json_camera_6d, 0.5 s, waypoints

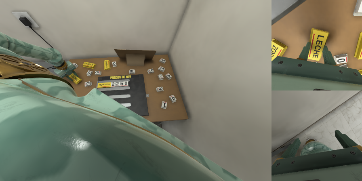R 270 584 658, 32 63 71, -31 78 -55, 110. L -480 -100 702, -1 46 89, 60 -71 37, 39. Base. Head 32 63. Camera 1414, 0 -45 -89
{"right": {"position": [0.270, 0.584, 0.658], "rotation": [0.897, 0.048, -0.440, -0.310, 0.777, -0.548], "gripper": 0.110}, "left": {"position": [-0.480, -0.100, 0.702], "rotation": [-0.802, -0.533, 0.270, 0.597, -0.711, 0.372], "gripper": 0.039}, "base": [0.000, 0.000, 0.000], "head": [0.557, 1.099]}

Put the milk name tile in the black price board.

{"right": {"position": [0.270, 0.584, 0.658], "rotation": [0.897, 0.048, -0.439, -0.310, 0.777, -0.547], "gripper": 0.110}, "left": {"position": [-0.383, -0.094, 0.667], "rotation": [-0.876, -0.430, 0.219, 0.483, -0.779, 0.401], "gripper": 0.029}, "base": [0.000, 0.000, 0.000], "head": [0.556, 1.099]}
